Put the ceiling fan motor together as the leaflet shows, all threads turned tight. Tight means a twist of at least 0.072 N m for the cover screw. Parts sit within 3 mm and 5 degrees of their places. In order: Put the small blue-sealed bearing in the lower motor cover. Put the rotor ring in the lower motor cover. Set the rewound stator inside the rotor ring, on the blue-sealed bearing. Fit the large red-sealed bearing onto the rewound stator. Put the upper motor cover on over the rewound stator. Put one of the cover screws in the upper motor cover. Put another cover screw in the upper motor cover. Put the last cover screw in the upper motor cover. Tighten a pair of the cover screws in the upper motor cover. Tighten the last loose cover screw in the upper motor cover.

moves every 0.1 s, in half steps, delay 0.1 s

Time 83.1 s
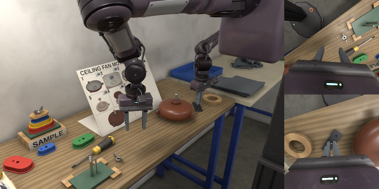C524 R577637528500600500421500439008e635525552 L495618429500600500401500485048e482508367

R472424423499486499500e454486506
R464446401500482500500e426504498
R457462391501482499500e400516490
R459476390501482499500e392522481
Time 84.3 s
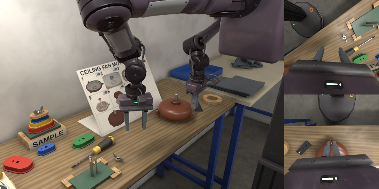C524 R562628490500600500437500422008e604533544 L495618429500600500401500485048e482508367

hold
hold
hold
hold
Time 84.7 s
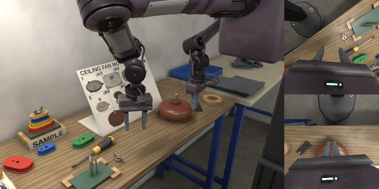C524 R562628489500600500437500422008e604533544 L495618429500600500401500485048e482508367

hold
R501514499
R500530500
R500534500
R503528500
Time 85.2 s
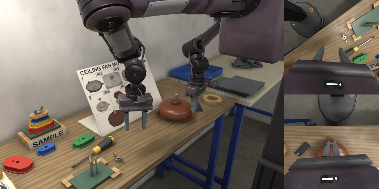C524 R561633489501600500437501422008e604535543 L495618429500600500401500485048e482508367

R504522499
R503516500e497500500
R503512500
R501510501
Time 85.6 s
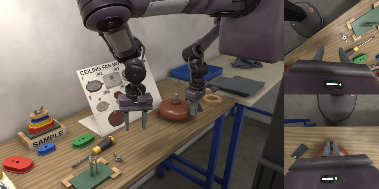C524 R561637489500600500437500422008e603537543 L495618429500600500401500485048e482508367

R503508500
hold
hold
R501502501500500500510
R503502500500500500505
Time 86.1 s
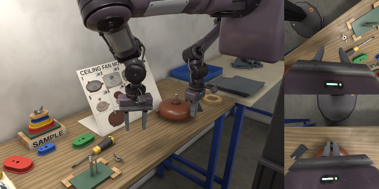C524 R561638489500600500437500422008e603537542 L495618429500600500401500485048e482508367

hold
hold
R503500500
hold
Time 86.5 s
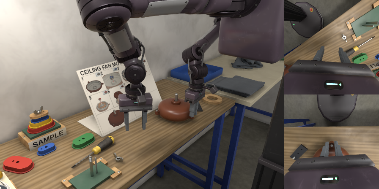C524 R561638489500600500437500422013e604537542 L495618429500600500401500485048e482508367

R503496500
R503478500
R505458506500498500500
R512440529500488500500
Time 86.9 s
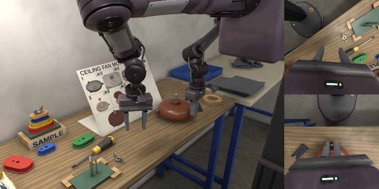C524 R561635489500600500437500422013e604536543 L495618429500600500401500485048e482508367

R521434557500476500503
R532456584500466500500e564442539
R538488600500458500505e577450533
R539508607499456501500e581460522
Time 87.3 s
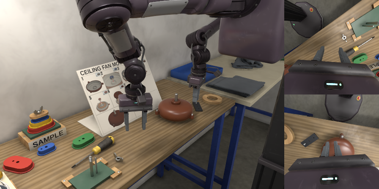C524 R567625507500600500458500409018e618524551 L495618429500600500401500485048e482508367

R539514607500456500500
R539518607500456500500
R536524601500458500500
R529542581501466501500
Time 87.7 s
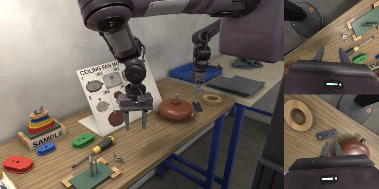C524 R575629530500600499489499401018e633518553 L495618429500600500401500485048e482508367

R521558554501476501503
R511552525500488500500e485516498
R504536507
R500516500
